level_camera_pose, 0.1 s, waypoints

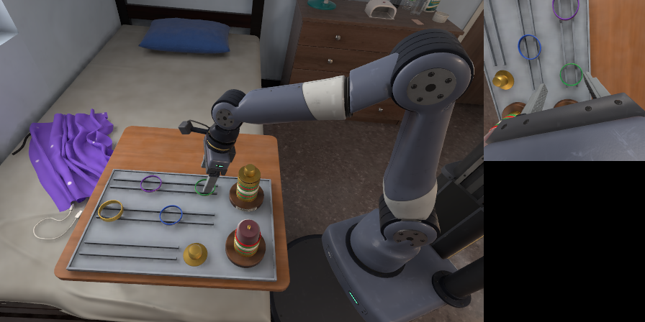R -57 552 447, -26 96 -3, -16 -1 99, 74. Base. Camera 644, 5 74 68, 100 -7 0
R486638362474596497484499599074 B500500500

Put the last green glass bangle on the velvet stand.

R484647365474597497486499599074
